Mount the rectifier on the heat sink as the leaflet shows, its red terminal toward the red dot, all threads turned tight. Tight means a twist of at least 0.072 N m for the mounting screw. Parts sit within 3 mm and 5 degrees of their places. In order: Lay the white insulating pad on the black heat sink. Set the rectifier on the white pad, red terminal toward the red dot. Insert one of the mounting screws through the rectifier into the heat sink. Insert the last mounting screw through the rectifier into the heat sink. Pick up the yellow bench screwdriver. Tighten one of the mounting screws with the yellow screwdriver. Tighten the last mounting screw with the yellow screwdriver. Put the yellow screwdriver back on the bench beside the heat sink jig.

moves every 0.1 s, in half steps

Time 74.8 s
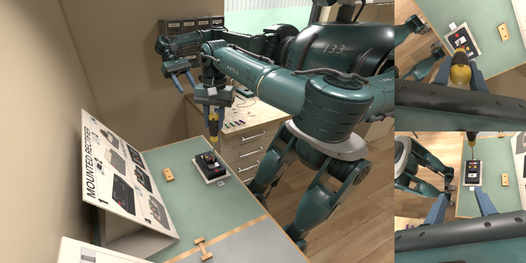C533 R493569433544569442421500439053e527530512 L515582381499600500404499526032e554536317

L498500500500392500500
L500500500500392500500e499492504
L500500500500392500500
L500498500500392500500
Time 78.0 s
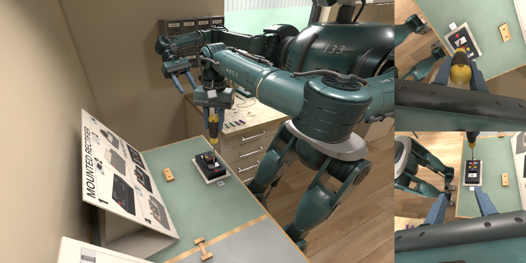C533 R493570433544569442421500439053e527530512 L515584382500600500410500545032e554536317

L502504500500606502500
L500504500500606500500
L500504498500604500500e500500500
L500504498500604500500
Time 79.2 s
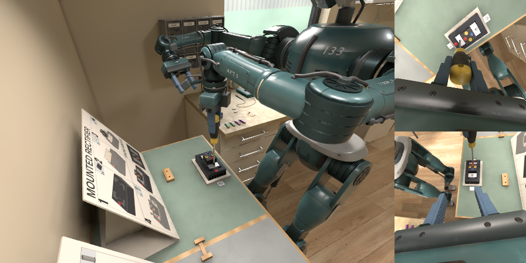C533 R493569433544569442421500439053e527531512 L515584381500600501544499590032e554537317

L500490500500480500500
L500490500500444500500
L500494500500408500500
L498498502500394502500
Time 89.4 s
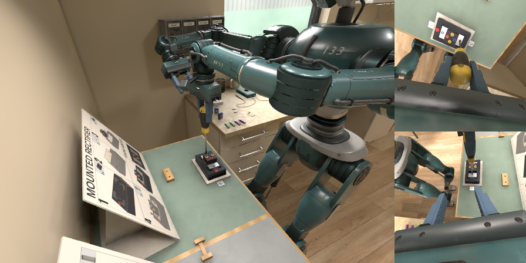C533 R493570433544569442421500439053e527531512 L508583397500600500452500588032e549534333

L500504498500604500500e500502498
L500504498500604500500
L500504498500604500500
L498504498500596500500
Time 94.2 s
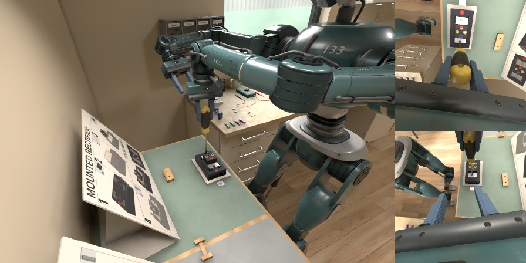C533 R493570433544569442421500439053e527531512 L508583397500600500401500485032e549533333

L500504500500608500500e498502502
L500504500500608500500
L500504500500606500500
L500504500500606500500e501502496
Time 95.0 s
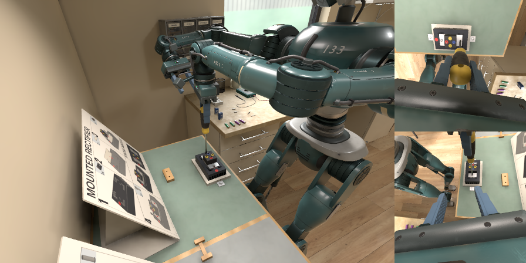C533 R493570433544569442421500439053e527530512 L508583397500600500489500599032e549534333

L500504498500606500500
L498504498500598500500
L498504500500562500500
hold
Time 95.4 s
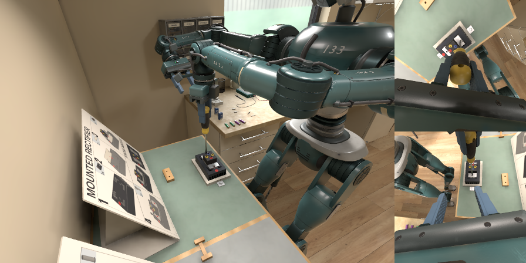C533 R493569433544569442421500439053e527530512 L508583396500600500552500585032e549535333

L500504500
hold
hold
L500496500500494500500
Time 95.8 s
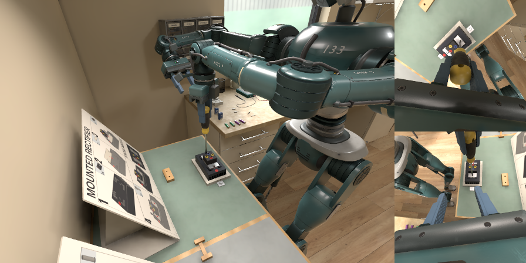C533 R493569433544569442421500439053e527530512 L508583396500600500552500585032e549535333

L500490500500480500500
L500490500500444500500e500486502
L500496500500410500500
L498498502500396502500
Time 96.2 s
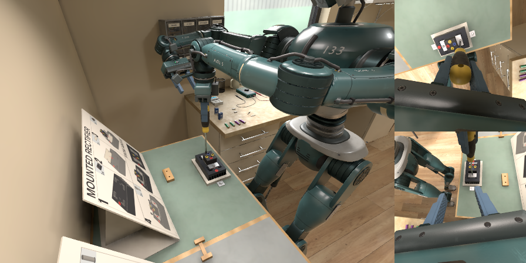C533 R493570433544569442421500439053e527531512 L508582396500600500515500599032e549533333

L498498502500392502500
L500500502500390500500e499494504
L500500500500390500500
L500500500500392500500
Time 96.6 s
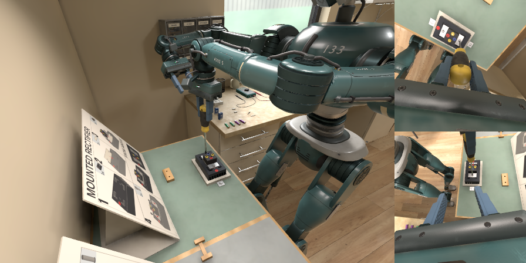C533 R493569433544569442421500439053e527530512 L508582397499600500429500570032e549532333

L500500500500392500500e500494502
L498498500500392500500
L498498500500392500500
L500500500500392500500e500492502
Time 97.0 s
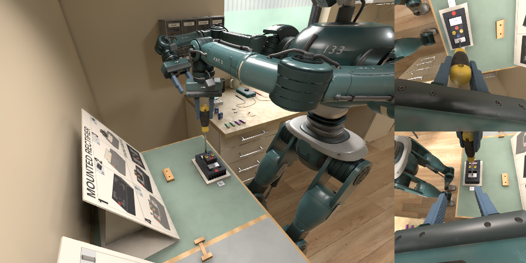C533 R493570433544569442421500439053e527530512 L508582397500600499400500495032e549532333

L500500500500392500500
L500500500500392502500
L500500500500390502500
L498500498502392500500e502492498
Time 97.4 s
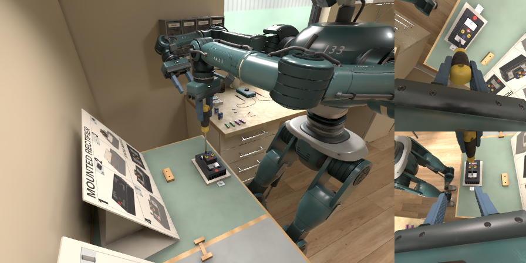C533 R493569433544569442421500439053e527530512 L508582397500600499437499422032e549531333

L498498498502392500500
L500498498500392500500
L502500500500392500500e500490502
L500500500500392500500
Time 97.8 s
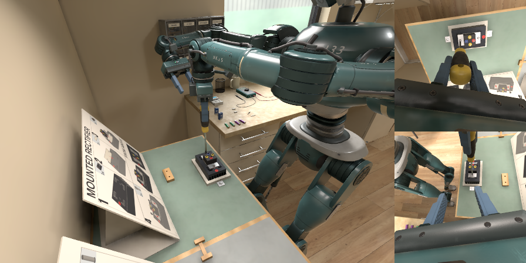C533 R493570433544569442421500439053e527531512 L508582396501600500514500401032e549529333

L500500500500392500500
L500500498500390500500
L502500498500396500500e502490498
L502506500500422500500
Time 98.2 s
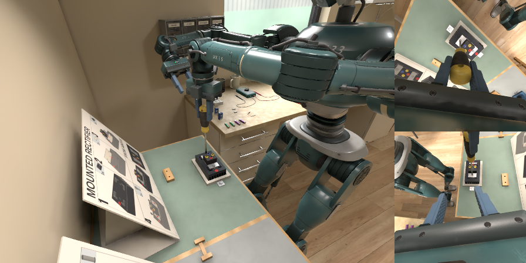C533 R493569433544569442421500439053e527530512 L508582396501600500581499441032e549527333

L500512500500458500500
L500510500500520500500
L500504500500576500500
L500504500500602500500e500508498
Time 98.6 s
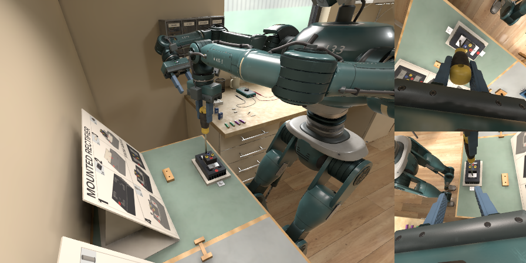C533 R493569433544569442421500439053e527530512 L508583396501600500562500422032e549529333

L498504500500606500500
L498504500500606500500
L498504500500606500500e500504500
L500504500500608500500
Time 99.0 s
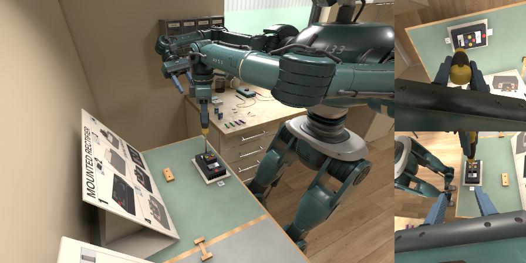C533 R493570433544569442421500439053e527530512 L508583396501600500498500400032e549530333

L500504502500608500500
L500504502500606500500
L500504500500606500500e500506498
L500504500500608500500
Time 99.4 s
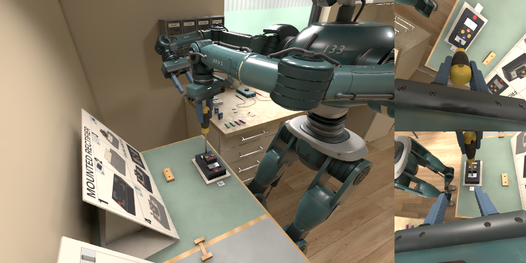C533 R493569433544569442421500439053e527530512 L508583397500600500427500432032e549531333

L500504500500606500500
L500504500500606500500e498504502
L500504500500606500500
L500504500500606500500
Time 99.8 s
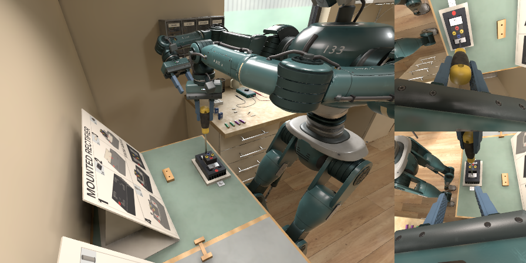C533 R493570433544569442421500439053e527531512 L508583397500600500401500515032e549532333

L500504500500606500500e501504496
L500504500500606500500
L500504500500606500500
L500504500500606500500
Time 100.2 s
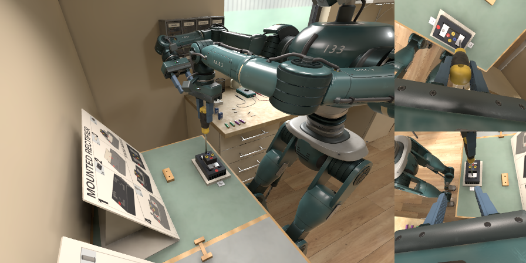C533 R493569433544569442421500439053e527530512 L508583397500600500443500582032e549533333

L500504498500608500500e501502496
L500504498500606500500
L500504498500606500500
L500504498500606500500e501504496
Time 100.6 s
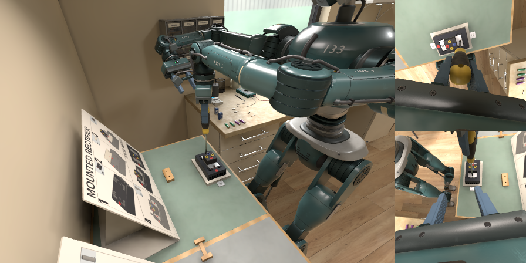C533 R493569433544569442421500439053e527530512 L508583397500600500509500600032e549534333

L500504498500598500500
L500504500500562500500
hold
hold
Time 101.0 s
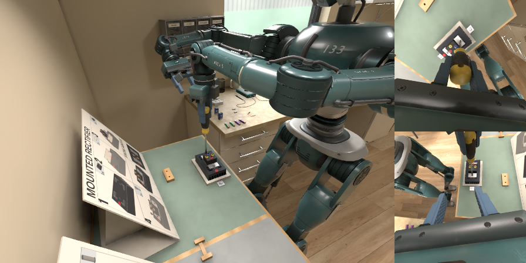C533 R493569433544569442421500439053e527530512 L508583396500600500553500585032e549534333

L500504500500502500500
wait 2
L500496500502494500500
L500490500502480500500
L500490500500444500500
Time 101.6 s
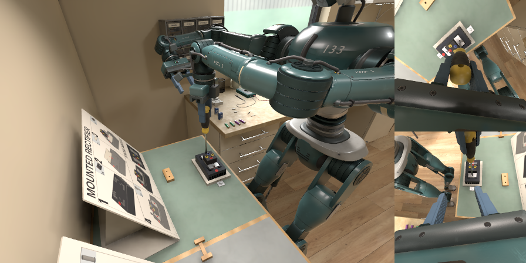C533 R493570433544569442421500439053e527530512 L508582396500600501547499588032e549534332

L500496500500410500500e499490504
L498498502500394500500
L498498500500392500500
L500498500500392500500e502492498
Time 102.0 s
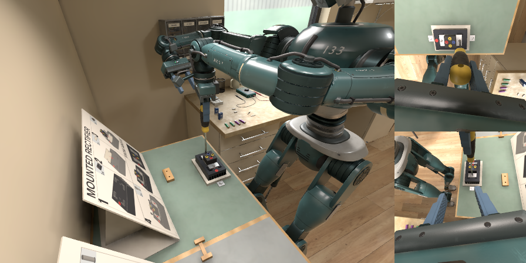C533 R493569433544569442421500439053e527531512 L508582397500600501474499597032e549533333

L500500500500390500500
L500500500500390500500
L500500502500392500500
L498500500500392500500e500492502
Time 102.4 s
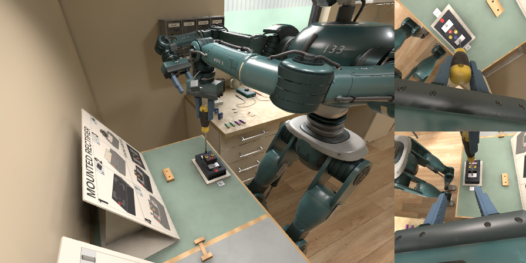C533 R493570433544569442421500439053e527530512 L508582397500600500411500545032e549532333

L498500500500392500500
L500500500500392500500
L500500500500390500500e502492500
L498498500500392500500
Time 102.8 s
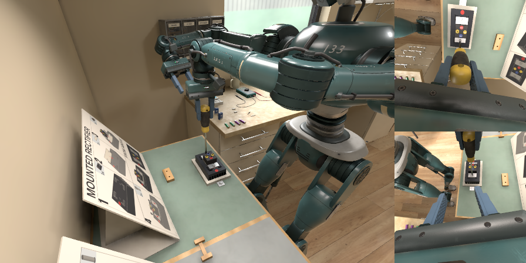C533 R493570433544569442421500439053e527530512 L508582397500600500403500474032e549530333

L498498500500392500500
L500500498500392500500e500490502
L500500498500390500500
L500498500500390500500
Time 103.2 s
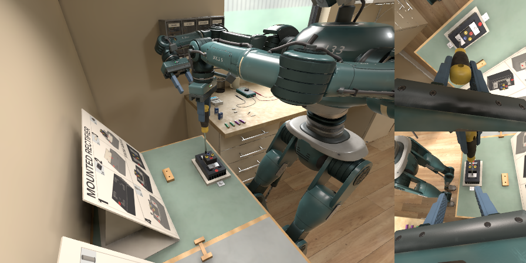C533 R493570433544569442421500439053e527531512 L508582396500600499454499411032e549529334

L500500500500392500500
L500500500500392500500e502488500
L500500498500390502500
L502498498500392502500
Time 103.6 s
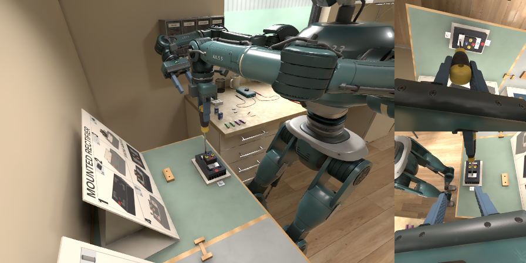C533 R493569433544569442421500439053e527530512 L508582396500600500545499411032e549527334

L502500500502398500500
L500508500502420500500
L500514500500458500500e500500500
L500510500500520500500e498502502
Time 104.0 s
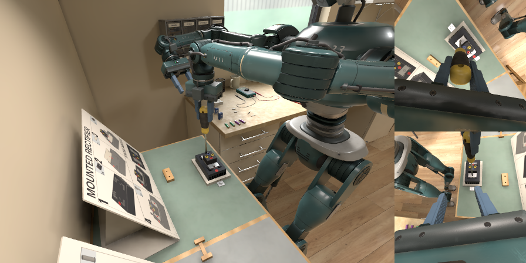C533 R493570433544569442421500439053e527530512 L508583396501600500586499449032e549527333

L498504500500576500500e498504502
L498504500500602500500
L500504500500606500500
L500504500500606500500
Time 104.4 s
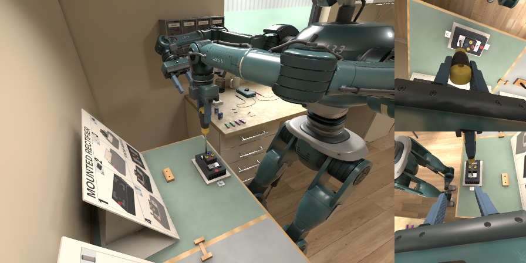C533 R493569433544569442421500439053e527530512 L508583396501600500537500407032e549528333

L500504500500608500500e500504500
L500504500500606500500
L500504502500606500500
L500504502500608500500
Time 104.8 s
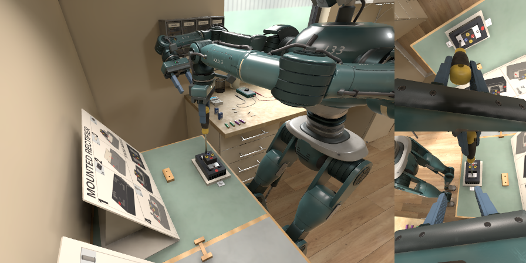C533 R493569433544569442421500439053e527531512 L508583397500600500459500409032e549530333

L500504500500608500500e500506498
L500504500500608500500
L500504500500606500500
L500504500500606500500e500506498
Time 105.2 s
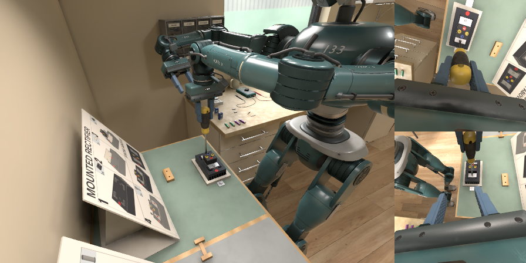C533 R493569433544569442421500439053e527530512 L508583397500600500410500457032e549532333

L500504500500606500500
L500504500500606502500
L500504500500606502500e500504498
L500504500500606500500
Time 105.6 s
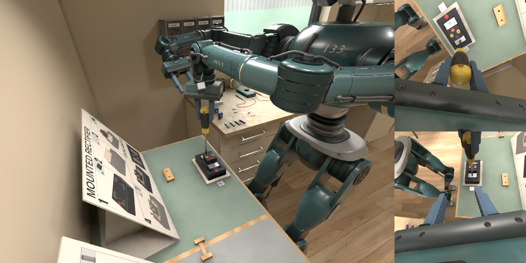C533 R493570433544569443421500439053e527530512 L508583397500600500410500544032e549532333

L500504500500608500500
L500504500500608500500
L500504500500606500500e503502493
L500504498500606500500
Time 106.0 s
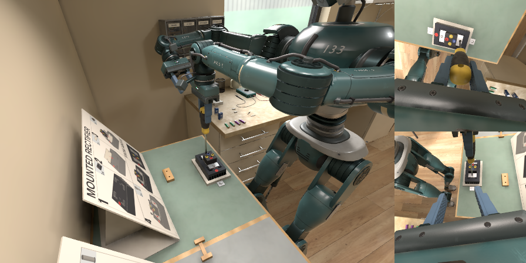C533 R493569433544569442421500439053e527530512 L508583397500600500460500592032e549533333

L500504498500606500500
L500504498500606500500
L500504498500600500500e501504496
L500504500500562500500
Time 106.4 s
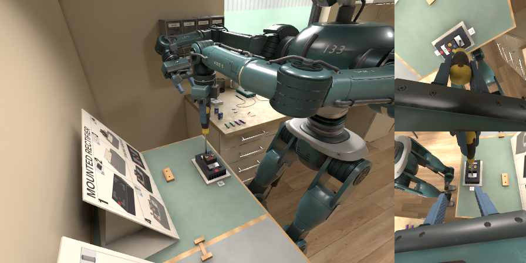C533 R493569433544569442421500439053e527530512 L509583396500600500537500593032e549534332

L500504500500522500500
hold
hold
L500496500500494500500
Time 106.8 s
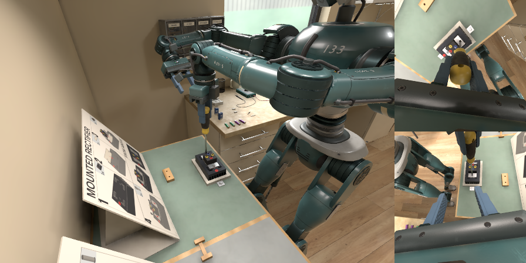C533 R493569433544569442421500439053e527530512 L509583396500600500553500585032e549534332

L500490500500480500500
L500490500500444500500
L500496500500410500500e500488502
L500498502500394500500
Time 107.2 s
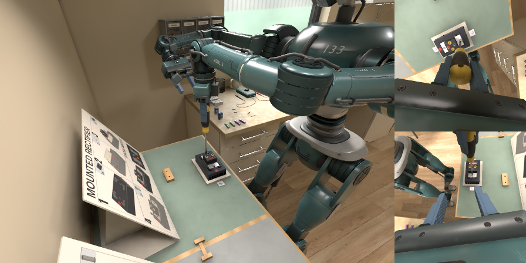C533 R493570433544569442421500439053e527530512 L508582396500600500514500599032e549533333

L500498502500392502500
L498500500500392502500
L498500500500392500500e500494502
L500500500500392500500
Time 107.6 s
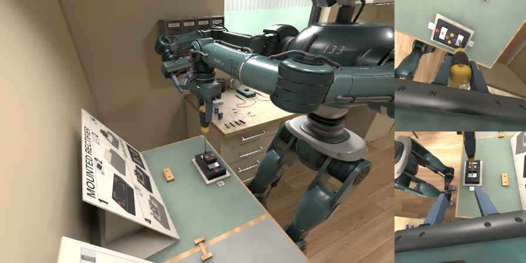C533 R493569433544569442421500439053e527530512 L508582397499600500445500584032e549532333

L500500500500392500500
L498500500502390500500e499494504
L498500500500390500500
L500498500500392500500
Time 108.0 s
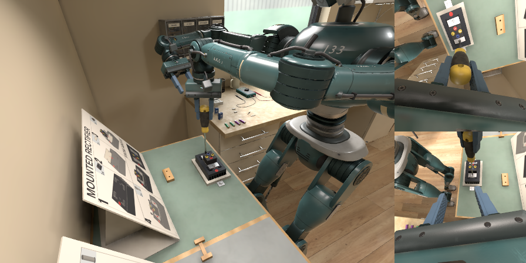C533 R493570433544569443421500439053e527530512 L508582397500600500400500505032e549531333

L500498500500392500500e500492502
L500500500500392500500
L500500500500392500500
L500500500500392500500e502490500
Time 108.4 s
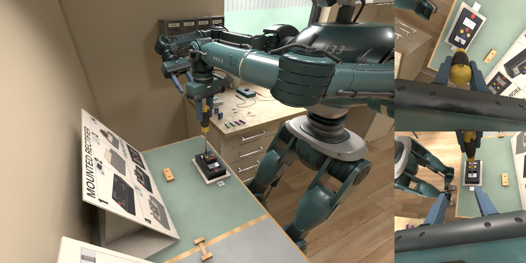C533 R493569433544569442421500439053e527530512 L508582397500600499429500429032e549530334

L500500498500392500500
L500498500500392502500
L500498498500390502500e502492498
L500500498500392500500
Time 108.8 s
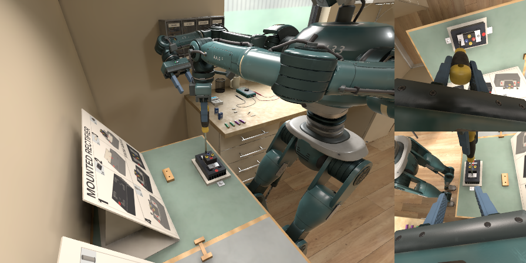C533 R493570433544569442421500439053e527530512 L508582396500600500504500400032e549528333

L500500500502392500500e502488500
L500500500500392500500
L500500498500396500500
L500506500500422500500
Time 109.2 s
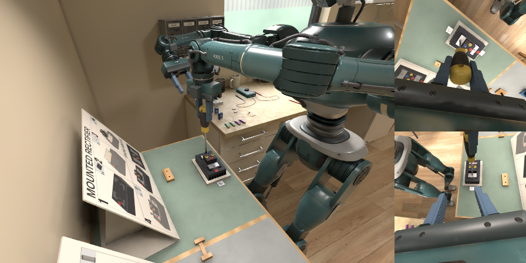C533 R493570433544569442421500439053e527531512 L508582396501600500576499435032e550526333

L500512500500458500500
L500510500500520500500
L500504500500576500500e500506498
L500504500500600500500
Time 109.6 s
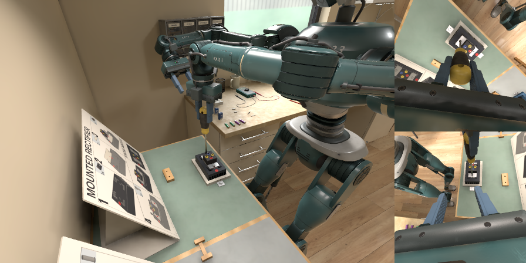C533 R493569433544569442421500439053e527530512 L508584396501600500569499428032e549527333

L500504500500604500500
L498504500500606500500e498504502
L498504500500606500500
L500504502500604500500
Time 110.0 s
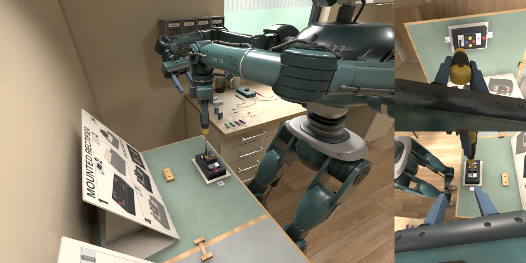C533 R493569433544569442421500439053e527530512 L508584396501600500507500400032e549528333

L500504502500604500500
L500504500500606500500e500508498
L500504500500606500500
L500504500500606500500
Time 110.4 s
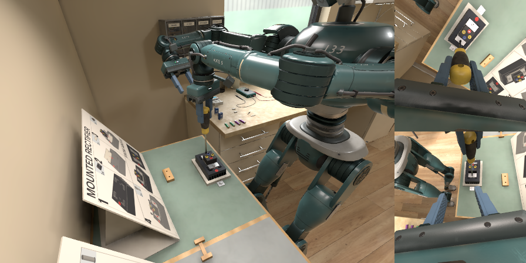C533 R493569433544569442421500439053e527530512 L508584397500600500433500426032e549530333

L500504500500604500500e500506498
L500504500500604500500
L500504500500606500500
L500504500500606500500e500502500
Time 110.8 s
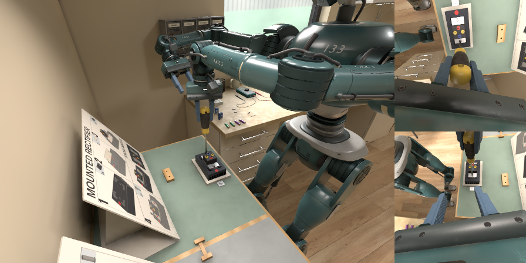C533 R493569433544569442421500439053e527530512 L508584397500600500400500506032e549532333

L500504500500606502500
L500504500500604502500
L500504500500604500500
L500504500500604500500e501504496
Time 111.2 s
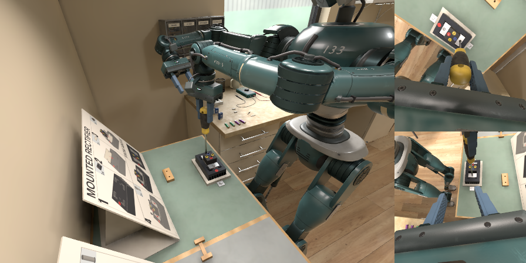C533 R493569433544569442421500439053e527531512 L508584397500600500428500569032e549533333

L500504500500606500500
L500504498500606500500
L500504498500606500500e500504498
L500504498500604500500
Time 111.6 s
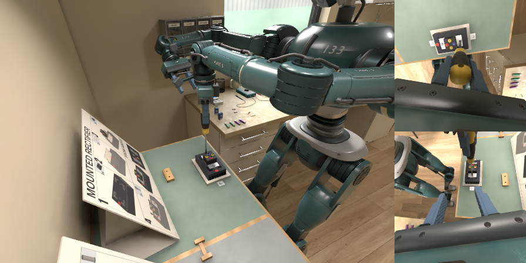C533 R493569433544569442421500439053e527530512 L509584396500600500509500600032e549533333

L500504498500598500500
L500504500500560500500
L500504500500522500500
hold
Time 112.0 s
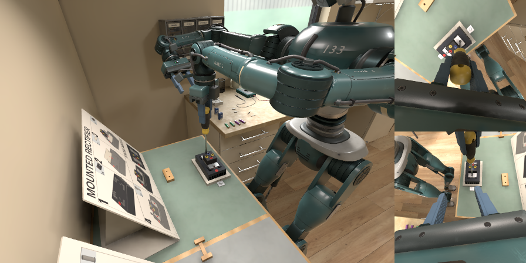C533 R493569433544569442421500439053e527530512 L509584396500600500553500585032e549534332

hold
L500496500500492500500
L500490500500478500500
L500490500500444500500e500486502
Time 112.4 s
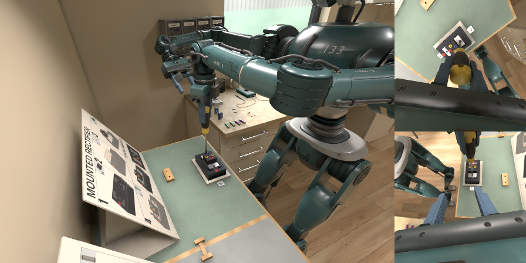C533 R493570433544569442421500439053e527530512 L509583396500600500547500588032e549534332

L500496500500408500500e500486502
L498498502500394500500
L498500502500392500500
L500500500500392502500
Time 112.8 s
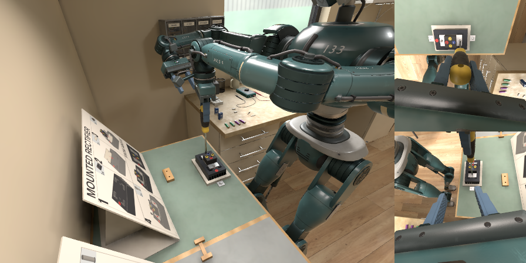C533 R493569433544569442421500439053e527530512 L508582397500600500473500596032e549532333

L500500500500392502500e502494498
L500500500500392500500
L498498500500392500500e501488504
L498500502500392500500
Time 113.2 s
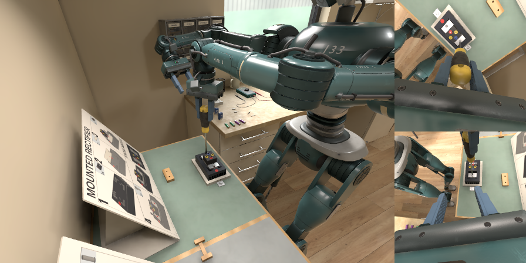C533 R493570433544569442421500439053e527530512 L508582397499600500411500545032e549531333

L500500500500390500500
L500500500500392500500
L498498500500392500500e502492500
L498498500500390500500
